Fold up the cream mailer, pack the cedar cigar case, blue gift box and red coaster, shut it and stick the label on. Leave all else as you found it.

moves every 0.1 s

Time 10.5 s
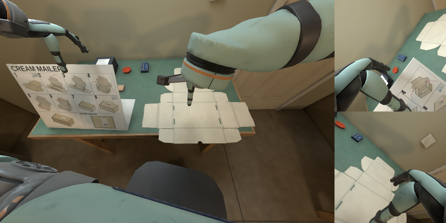C559 R515574310500600500521500598081t513490603i518589604m503590605e582512281 L424554327500600500479500402081t513510603i518411604m503411605e368546263 E513550

R501499499 L501498498
R501495498e497489496 L500495498e500489494
R501489498e493472489 L500489497e498475487
R500485497501500500500e491465486 L501484497501500500500e499469487
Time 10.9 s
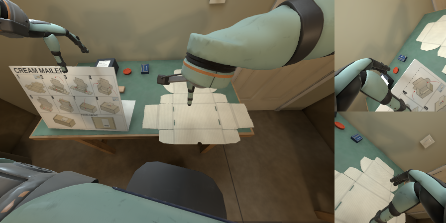C559 R515574311500600500521500598081t513490603i518589604m503590605e581509279 L425554328500600500479500402081t513510603i518411604m503411605e368543262 E513550

R500487497e491471488 L501487497e500474491
R501495499e494484493 L501495499500500500500e500486496
Re497494498
hold
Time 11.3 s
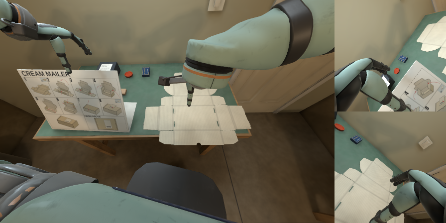C558 R515576313500600500521500598081t513490603i518589604m503590605e579503278 L425555330500600500479500402081t513510603i518411604m503411605e369539262 E513550

hold
hold
R501497498500500500500 B500499501
R501498498 B499491507
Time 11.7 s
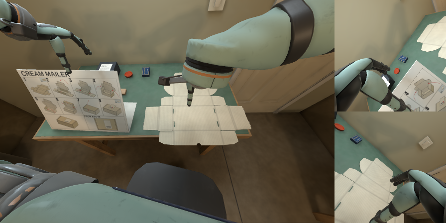C558 R516575313500600500521500598081t513490603i518589604m503590605e579503277 L425555330500600500479500402081t513510603i518411604m503411605e369539262 E513550

B497478519
B496464531
B495453539
B495447544
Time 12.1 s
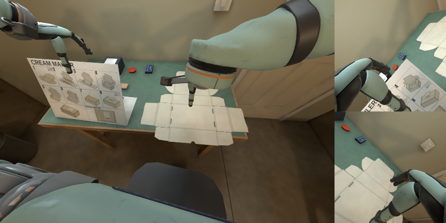C558 R517575313500600500521500598081t513490603i518589604m503590605e579503276 L426555329500600500479500402081t513510603i518411604m503411605e368538265 E513550

B495446545
B495451541
B496462532
B498475521
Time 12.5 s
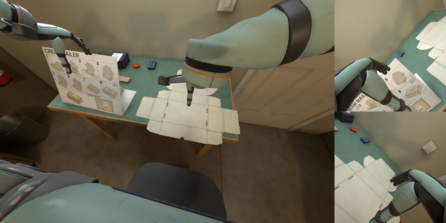C558 R515576314500600500521500598081t513490603i518589604m503590605e576503278 L425555330500600500479500402081t513510603i518411604m503411605e365539264 E513550

hold
hold
hold
hold
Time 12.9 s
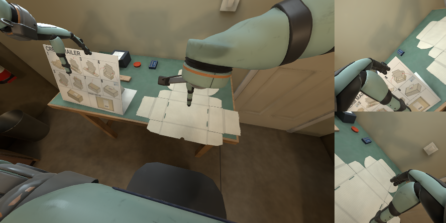C558 R516576313500600500521500598081t513490603i518589604m503590605e580503277 L425556330500600500479500402081t513510603i518411604m503411605e369539261 E513550

hold
hold
hold
hold
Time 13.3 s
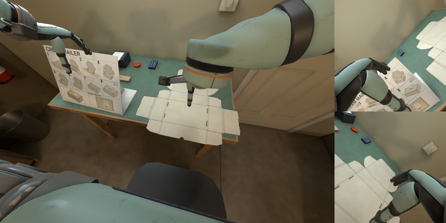C558 R515575313500600500521500598081t513490603i518589604m503590605e579503278 L425555330500600500479500402081t513510603i518411604m503411605e368539262 E513550

hold
hold
hold
R501500497499500502500
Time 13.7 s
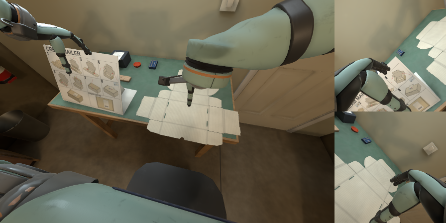C558 R516576313500600500521500598081t513490603i518589604m503590605e579503277 L425555330500600500479500402081t513510603i518411604m503411605e369539261 E513550

R498504493496501504500
R493508488492502508500e502508504
R487511483488503512500e504508504
R483513478484505516500e506513506
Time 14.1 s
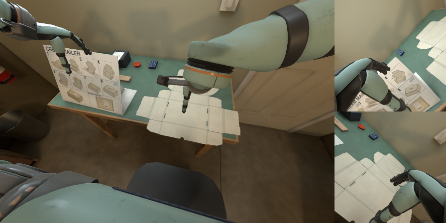C558 R510580307485598485524518595081t513490603i518589604m503590605e580506279 L425555330500600500479500402081t513510603i518411604m503411605e368539261 E513550

R479512472480507520500e510518507
R475509467476509524500e514522507
R471504464471512528500e514526507
R467495463467516531500e517531507
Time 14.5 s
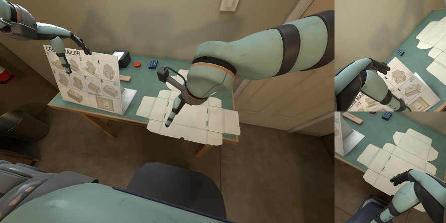C558 R497583291447573456523562575081t513490603i518589604m503590605e585515282 L425555330500600500479500402081t513510603i518411604m503411605e368539261 E513550

R465484466463520533500e518534507
R466472472458524534500e519537504
R470462483454527535500e522539501
R477453497451530536500e522543498
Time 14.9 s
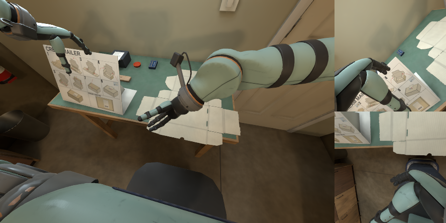C558 R481567282409504460498599514081t513490603i518589604m503590605e593529284 L425555330500600500479500402081t513510603i518411604m503411605e368539261 E513550

R488447514449533537500e524545494
R505445532451535538500e529545487
R524449546455538538500e530544481
R541458555454540537500e528542477
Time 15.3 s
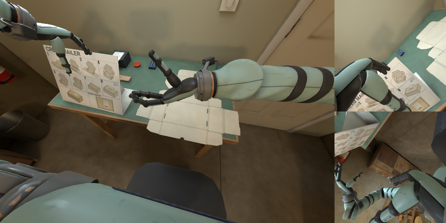C558 R486543301420449532440572465081t513490603i518589604m503590605e604546278 L425555330500600500479500402081t513510603i518411604m503411605e368539261 E513550

R552472557447539536500e523542477
R557489553440535536500e517541479
R559508545436531537500
R559523532437528538500
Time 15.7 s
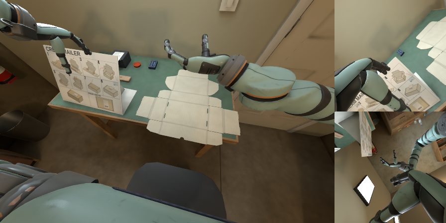C558 R512542325476486596403494475081t513490603i518589604m503590605e613561269 L425555330500600500479500402081t513510603i518411604m503411605e368539261 E513550

R558535518440527536500e509533478
R554543504443526532500e508530477
R549546492448525529500e507527477
R543544482454524525500e506523478
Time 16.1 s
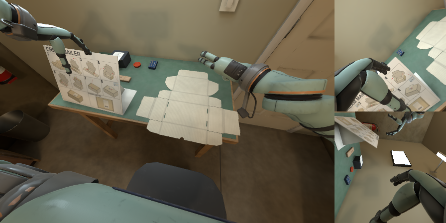C558 R535564326500561579419454536081t513490603i518589604m503590605e617574259 L425555330500600500479500402081t513510603i518411604m503411605e368539261 E513550

R537541475458522520500e505520479
R532536471463520516500e504516480
R527530470468518513500e503513482
R523524470473516510500e502510484
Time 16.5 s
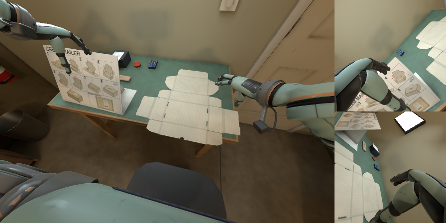C558 R549581312499593537445468578081t513490603i518589604m503590605e619581249 L425555330500600500479500402081t513510603i518411604m503411605e368539261 E513550

R519519472477514507500e502508486
R515514476482511504500e501505489
R512509481486508503500e501504492
R509506486490506502500e501502495
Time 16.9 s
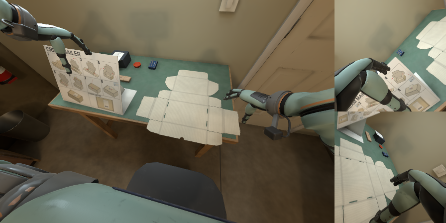C558 R555587302496599513460486590081t513490603i518589604m503590605e620585243 L425555330500600500479500402081t513510603i518411604m503411605e368539262 E513550

R505503491494504501500e501501498
hold
hold
R500499499
hold
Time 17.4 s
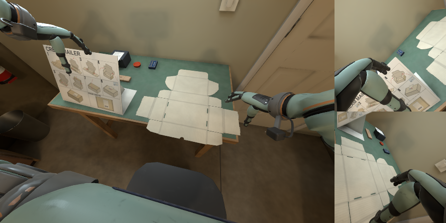C558 R555588301496599510462489592081t513490603i518589604m503590605e620585242 L425555330500600500479500402081t513510603i518411604m503411605e368539261 E513550

E495496
E478483
E457467
E447460
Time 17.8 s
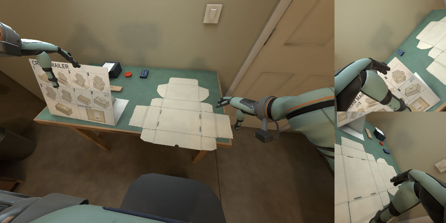C553 R547590306495599509452490587081t513490603i518589604m503590605e618587254 L414557320500600500490500401081t513510603i518411604m503411605e365541246 E506545

E458468
hold
hold
hold
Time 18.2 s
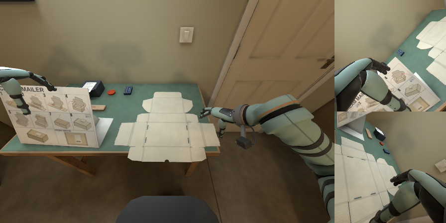C548 R539591310494599508443490581081t513490603i518589604m503590605e615588267 L405558310500600500501500400081t513510603i518411604m503411605e364542230 E500540

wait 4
Rm500497500
Ri498500500m500480498
Ri496500500m500457484
Ri496500500m501453463
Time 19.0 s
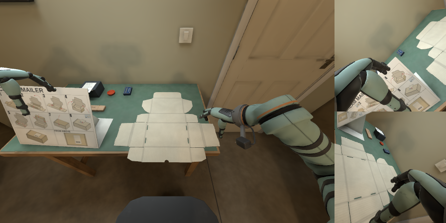C548 R538591310494599508443490581071t513490603i515589604m503556597e615588267 L405558310500600500501500400081t513510603i518411604m503411605e364542230 E500540

Ri497500500m502471463
Rm501489477
hold
Rm500499495
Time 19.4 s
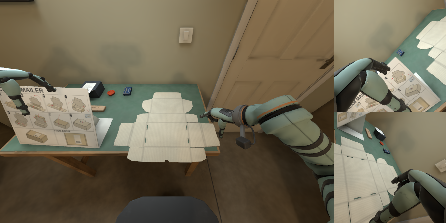C548 R538591310494599508443490581061t513489603i513589604m505536566e615588267 L405558310500600500501500400081t513510603i518411604m503411605e364542230 E500540

hold
hold
Le499506504
Rt500501500i500499500 Le499509507
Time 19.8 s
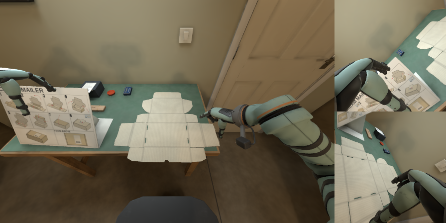C548 R538591310494599509443489581061t513489603i513589604m505537562e615588267 L405559310500600500501500400081t513510603i518411604m503411605e364544231 E500540

R499501506t500506501i500494501 L505502500500503500500
R497505516501502500500t500509499i500489497 L512508502500506500500
R494510516502503500500t500512494i500485489 L522516505500512500500
R491514510502505501500t500513488i500487487 L531524508500517500500
